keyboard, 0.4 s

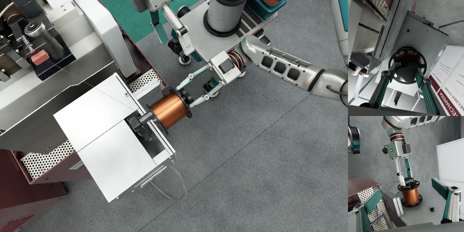R -6 558 337, 39 77 -51, 46 -64 -62, 138. L 29 684 238, -80 0 -60, 59 21 -78, 54. Camera 1578, -2 97 24, 100 2 0

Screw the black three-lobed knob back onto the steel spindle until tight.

L> d3 f3 s1 k36 l27 x9
